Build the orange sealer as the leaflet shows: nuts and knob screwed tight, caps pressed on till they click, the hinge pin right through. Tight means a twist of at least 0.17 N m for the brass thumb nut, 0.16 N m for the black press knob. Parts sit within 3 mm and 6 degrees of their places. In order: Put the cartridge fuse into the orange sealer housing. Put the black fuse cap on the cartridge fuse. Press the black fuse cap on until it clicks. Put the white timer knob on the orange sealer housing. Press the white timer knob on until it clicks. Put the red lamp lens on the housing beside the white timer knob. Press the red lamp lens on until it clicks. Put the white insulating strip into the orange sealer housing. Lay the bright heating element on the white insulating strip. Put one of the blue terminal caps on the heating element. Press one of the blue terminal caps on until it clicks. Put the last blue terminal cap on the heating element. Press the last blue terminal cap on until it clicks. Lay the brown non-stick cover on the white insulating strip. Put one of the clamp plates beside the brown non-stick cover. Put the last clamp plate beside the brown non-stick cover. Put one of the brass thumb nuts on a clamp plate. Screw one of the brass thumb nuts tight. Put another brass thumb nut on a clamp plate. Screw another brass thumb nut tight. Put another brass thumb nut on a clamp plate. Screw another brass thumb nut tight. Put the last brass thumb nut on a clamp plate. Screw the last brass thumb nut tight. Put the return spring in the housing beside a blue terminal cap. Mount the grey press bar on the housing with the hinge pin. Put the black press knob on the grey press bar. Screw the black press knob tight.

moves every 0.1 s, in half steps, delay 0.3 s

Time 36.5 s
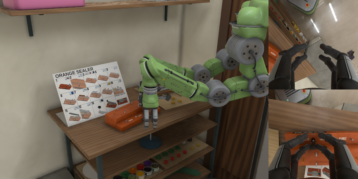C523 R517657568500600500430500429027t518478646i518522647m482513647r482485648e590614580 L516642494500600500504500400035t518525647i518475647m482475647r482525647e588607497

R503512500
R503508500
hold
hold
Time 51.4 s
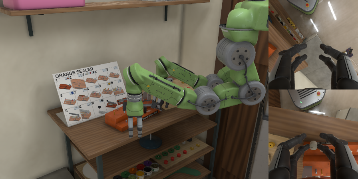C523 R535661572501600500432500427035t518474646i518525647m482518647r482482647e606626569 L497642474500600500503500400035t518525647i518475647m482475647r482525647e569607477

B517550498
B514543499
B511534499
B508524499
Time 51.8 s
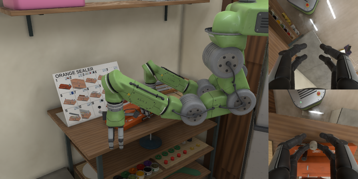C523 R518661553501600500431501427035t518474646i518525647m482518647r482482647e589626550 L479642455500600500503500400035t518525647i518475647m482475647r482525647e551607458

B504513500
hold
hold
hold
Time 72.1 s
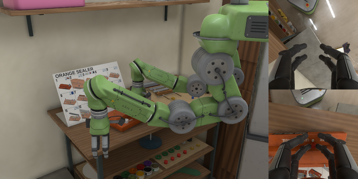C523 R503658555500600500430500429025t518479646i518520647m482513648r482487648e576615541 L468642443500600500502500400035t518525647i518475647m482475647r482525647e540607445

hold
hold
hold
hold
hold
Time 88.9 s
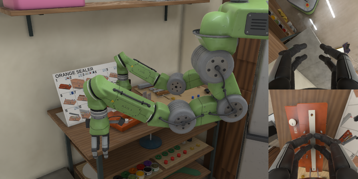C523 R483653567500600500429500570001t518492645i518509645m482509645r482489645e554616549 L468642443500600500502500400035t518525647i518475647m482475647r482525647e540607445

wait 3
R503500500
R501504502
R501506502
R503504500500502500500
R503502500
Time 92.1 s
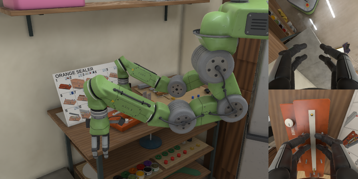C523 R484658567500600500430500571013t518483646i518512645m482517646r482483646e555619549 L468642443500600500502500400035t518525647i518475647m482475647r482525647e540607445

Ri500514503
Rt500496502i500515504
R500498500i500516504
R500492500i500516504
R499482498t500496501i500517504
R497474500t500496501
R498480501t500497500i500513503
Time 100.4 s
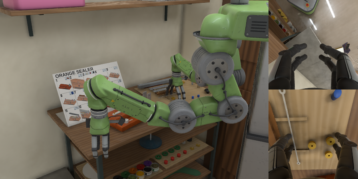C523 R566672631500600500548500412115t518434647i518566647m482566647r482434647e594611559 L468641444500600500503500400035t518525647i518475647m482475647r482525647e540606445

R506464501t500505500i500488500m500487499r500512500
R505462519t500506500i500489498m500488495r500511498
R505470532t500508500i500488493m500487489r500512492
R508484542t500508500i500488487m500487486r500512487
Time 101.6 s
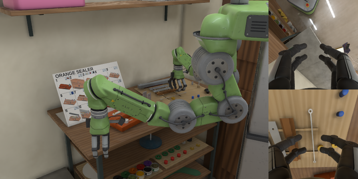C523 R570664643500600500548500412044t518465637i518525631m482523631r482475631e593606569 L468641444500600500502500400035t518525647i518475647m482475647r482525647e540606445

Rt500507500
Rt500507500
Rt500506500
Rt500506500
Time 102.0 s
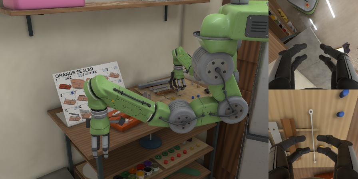C523 R570664643500600500548500412025t518475631i518516631m482516631r482484631e593606569 L468641444500600500502500400035t518525647i518475647m482475647r482525647e540606445

Rt500501499i500497499m500498499r500503499
Rt500504498i500493497m500493497r500507497
Rt500502500i500500501m500501500r500499500
Ri500502501m500502501r500498501
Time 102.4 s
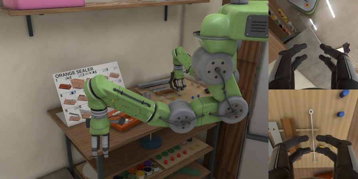C523 R570664643500600500548500412016t518483631i518515631m482514631r482486631e593606569 L468641444500600500502500400035t518525647i518475647m482475647r482525647e540606445

R502506499500498500500
R500526500500494500500
R499544498500492500500
R499548498
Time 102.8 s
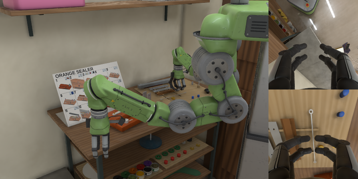C523 R570664643500600500548500412010t518486630i518512630m482513630r482487630e593606569 L468641444500600500502500400035t518525647i518475647m482475647r482525647e540606445

R500536497
R502518499
hold
R502498499
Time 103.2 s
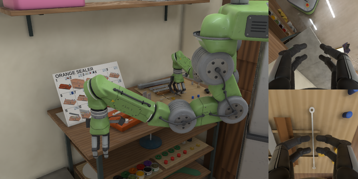C523 R570672643501600500552499414012t518486631i518514631m482514631r482486631e593609569 L468641444500600500502500400035t518525647i518475647m482475647r482525647e540606445

hold
Rt500505500i500495500m500495500r500504500
Rr500505500
Rt500505500i500495500m500495500r500505500
Rt500504500i500495500m500495500r500505500
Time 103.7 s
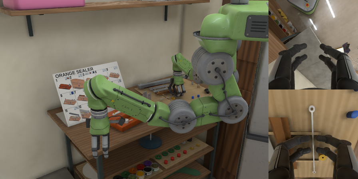C523 R570674643500600500551500414012t518486631i518514631m482514631r482486631e593610569 L468641444500600500502500400035t518525647i518475647m482475647r482525647e540606445

Rt500504500i500495500m500495500r500505500
Rt500504500i500495500m500495500r500505500
Rt500500499i500498499m500498499r500502499
Rt500502497i500495496m500494496r500505496
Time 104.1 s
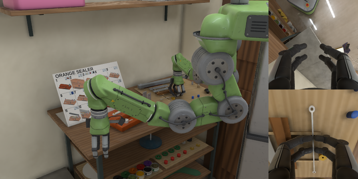C523 R570674643500600500551500414001t518492631i518509631m482509631r482491631e593610569 L468641444500600500502500400035t518525647i518475647m482475647r482525647e540606445

Rt500503497i500494495m500493495r500506495
Rm500494496
Ri500494496
R502490499r500507496
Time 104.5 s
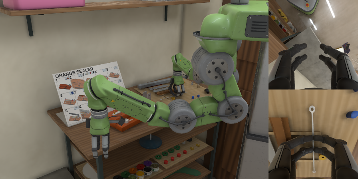C523 R570674643500600500551500414000t518493631i518507631m482507631r482493631e593610569 L468641444500600500502500400035t518525647i518475647m482475647r482525647e540606445

R500472497500498500500
R498454497
R495448494
R491450489
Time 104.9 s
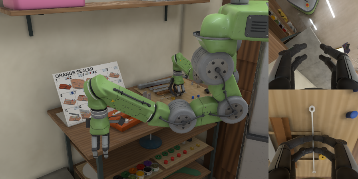C523 R570673643500600500552500414000t518493630i518507631m482507631r482492631e593610569 L468641444500600500502500400035t518525647i518475647m482475647r482525647e540606445

R484452482
R470452472500498500500
R450448453500494500500
R429444436498492501500
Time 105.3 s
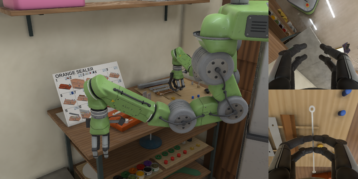C523 R568663641500600500552500415000t518493630i518507631m482507631r482492631e592606568 L468641444500600500502500400035t518525647i518475647m482475647r482525647e540606445

R415442425497492500500
R407446418497492500500
R403454413500492500500
R401464410498490501500
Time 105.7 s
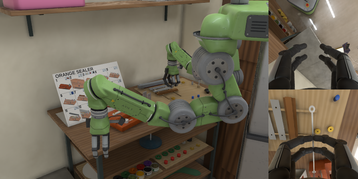C523 R556652631500600501556501417000t518493630i518507631m482507631r482492631e590603563 L468641444500600500502500400035t518525647i518475647m482475647r482525647e540606445

R399474409498490501500
R397482408497490500500
R397492408497490500500
R397502408498490501500
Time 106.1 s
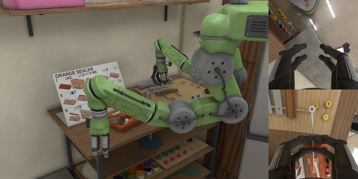C523 R536643614500600501561501421000t518493631i518507631m482507631r482492631e586601557 L468642444500600500502500400035t518525647i518475647m482475647r482525647e540606445

R397514408498490501500
R398524410498492501500
R400534413498492504500
R415546425498492504500
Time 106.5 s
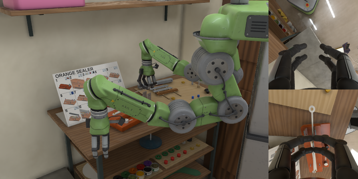C523 R514642595501600501566500425000t518493631i518507631m482507631r482492631e577600554 L468642444500600500502500400035t518525647i518475647m482475647r482525647e540606445

R446562451500494503500
R477562477
R495538494
R502512499
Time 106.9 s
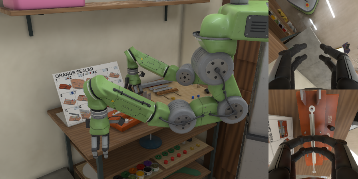C523 R495651578501600500571499429000t518493631i518507631m482507631r482492631e566604551 L468642443500600500502500400035t518525647i518475647m482475647r482525647e540606445

hold
hold
hold
Rt500503498i500494497m500493495r500507495
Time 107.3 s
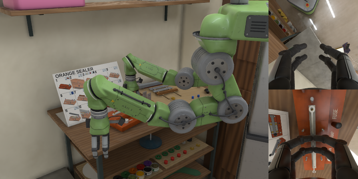C523 R494657577500600500571500429000t518493631i518507631m482507631r482492631e565609550 L468641444500600500502500400035t518525647i518475647m482475647r482525647e540606445

hold
hold
R503500500
R503504500
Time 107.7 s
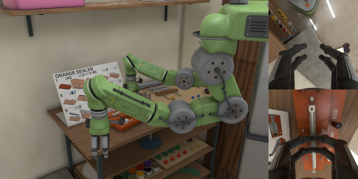C523 R494658577500600500571500429000t518493631i518507631m482507631r482492631e565609550 L468642443500600500502500400035t518525647i518475647m482475647r482525647e540606445

R503506500
hold
R502502499
R500504497
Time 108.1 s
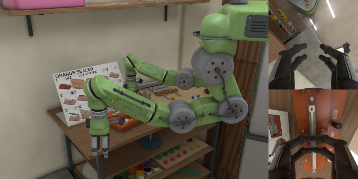C523 R494658577500600500571500429000t518493631i518507631m482507631r482492631e565610550 L468642443500600500502500400035t518525647i518475647m482475647r482525647e540606445

R500506497
R502506499
R503506500
R503506500
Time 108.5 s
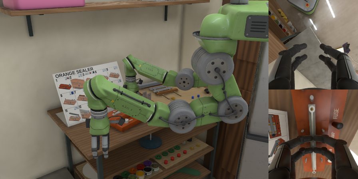C523 R493659576500600500571500429000t518493631i518507631m482507631r482492631e565610550 L468642443500600500502500400035t518525647i518475647m482475647r482525647e540606445

R501506502
R501506502
R503506500
hold
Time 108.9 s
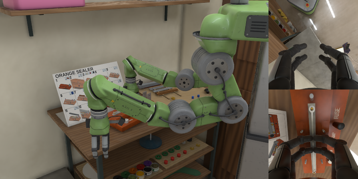C523 R494661576500600500571500429000t518493631i518507631m482507631r482492631e565611550 L468642444500600500502500400035t518525647i518475647m482475647r482525647e540606445

hold
hold
Rt500502499i500497498m500497498r500504498
Rt500501500i500499500m500499500r500501500
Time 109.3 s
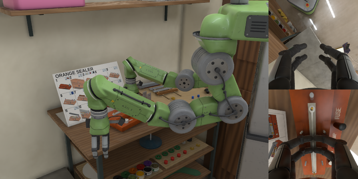C523 R494662577500600500571500429000t518493631i518507631m482507631r482492631e565612550 L468642444500600500502500400035t518525647i518475647m482475647r482525647e540606445

Rt500499500i500501500m500501500r500499500
Rt500498500i500502500m500502500r500498500
Rt500496500i500504500m500504500r500496500
Rt500493500i500508500m500508500r500493500
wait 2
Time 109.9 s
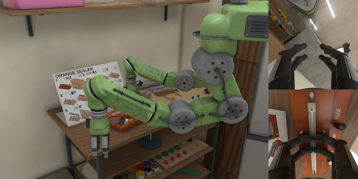C523 R494662577500600500571500429000t518492631i518507631m482508631r482492631e565612550 L468642443500600500502500400035t518525647i518475647m482475647r482525647e540606445

Rm500502500
hold
hold
hold
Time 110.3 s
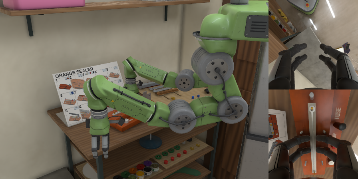C523 R494662577500600500571500429014t518485631i518515631m482515631r482485631e565612550 L468642443500600500502500400035t518525647i518475647m482475647r482525647e540606445

R503496500
R503492500
R502484499
R502476499
R501476502
R501486502
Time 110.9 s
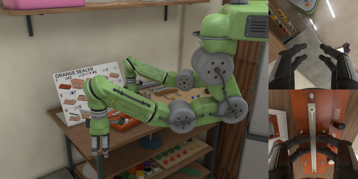C523 R494661577500600500571500429015t518485631i518515631m482515631r482485631e565611550 L468642443500600500502500400035t518525647i518475647m482475647r482525647e540606445

hold
R502498499
hold
R503492500
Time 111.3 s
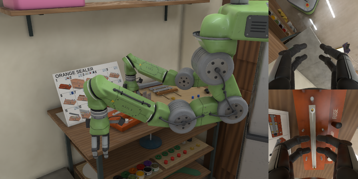C523 R493657577500600500571500429015t518485631i518515631m482515631r482485631e565609550 L468642443500600500502500400035t518525647i518475647m482475647r482525647e540606445

R503482500
R503478500
hold
hold
hold
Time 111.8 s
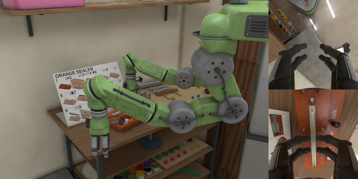C523 R493655577500600500571500429015t518485631i518515631m482515631r482485631e564609550 L468642444500600500502500400035t518525647i518475647m482475647r482525647e540606445

hold
Rt500498502i500502502m500502502r500498502
Rt500486511i500514511m500514511r500486511
Rt500465518i500536518m500536518r500464518
Rt500453514i500548514m500548514r500452514
Rt500460506i500544505m500544505r500456505
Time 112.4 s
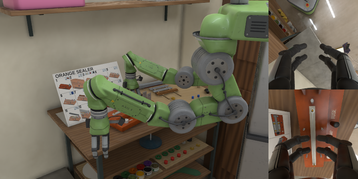C523 R493654577500600500571500429017t518484632i518516632m482516632r482484632e564608550 L468642444500600500502500400035t518525647i518475647m482475647r482525647e540606445

Rt500473498i500528498m500528498r500472498
hold
hold
hold
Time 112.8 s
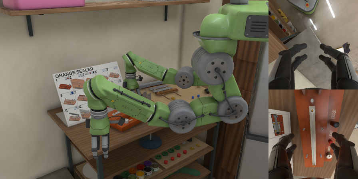C523 R493654577500600500571500429116t518435649i518566649m482566648r482434648e564608550 L468642443500600500502500400035t518525647i518475647m482475647r482525647e540606445

R511474504500502500500t500510500i500495500m500494500r500506500
R523452510500504500500t500515500i500489500m500489500r500512500
R551452526500510500500t500512500i500489500m500488500r500512500
R579466542500516500500t500507499i500490499m500489499r500511499
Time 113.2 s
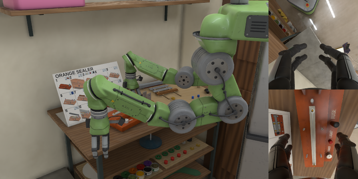C523 R494654577500600500571500429126t518426647i518574647m482574647r482426647e564608550 L468642443500600500502500400035t518525647i518475647m482475647r482525647e540606445

R602474557500520500500t500505500i500490500m500489500r500511500
R612476567499522498500t500504500i500489500m500489500r500512500
R611482575499524498500t500505500i500489500m500488500r500512500
R609490582500524497500t500506500i500489500m500488500r500512500
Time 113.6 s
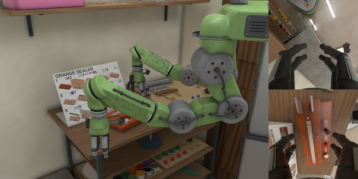C523 R505645583499600500564501424103t518441647i518560647m482559647r482441647e571605551 L468642443500600500502500400035t518525647i518475647m482475647r482525647e540606445

R605500588500524497500t500507500i500489500m500488500r500512500
R605506588500524497500t500508500i500489500m500488500r500512500
R607514583500522497500t500508500i500489500m500488500r500512500
R612520577500522497500t500509500i500488500m500488500r500512500
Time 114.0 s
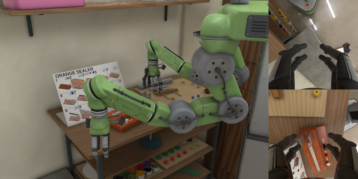C523 R528642599499600500551501414083t518448647i518547647m482545647r482455647e583603551 L468641444500600500502500400035t518525647i518475647m482475647r482525647e540606445

R614528570502524499500t500509500i500488500m500488500r500512500
R617534563502524499500t500511500i500488500m500488500r500512500
R619542556500522497500t500512500i500488500m500495500r500505500
R619548551500520497500t500512500i500494500m500495500r500505500
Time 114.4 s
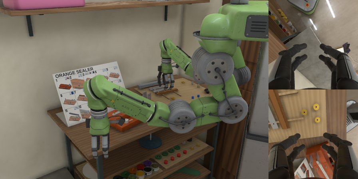C523 R549645615499600499536500407060t518458647i518534647m482531647r482469647e590604554 L468642444500600500502500400035t518525647i518475647m482475647r482525647e540606445

R619554544502520499500t500512500i500495500m500497500
R615558539502520499500t500502500i500495499m500494499r500506499
R596558531502518499500t500505498i500489497m500489497r500511497
R570552521503514498500t500501500i500499500m500499500r500501500
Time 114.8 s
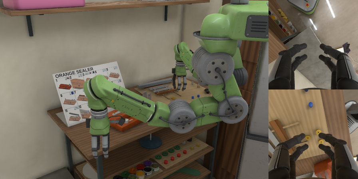C523 R573654627499600499521499402034t518472647i518523647m482523647r482478647e596609556 L468641444500600500502500400035t518525647i518475647m482475647r482525647e540606445

R539534510503508498500t500506499i500497499m500497499r500503499
R515512503502504499500t500500501i500505501m500505501r500494501
Rt500501501m500504501r500496501
hold
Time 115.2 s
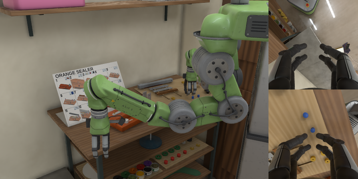C523 R591666633500600500510500401023t518478646i518516646m482516645r482484645e600614557 L468641444500600500502500400035t518525647i518475647m482475647r482525647e540606445

Rt500501500
hold
hold
hold
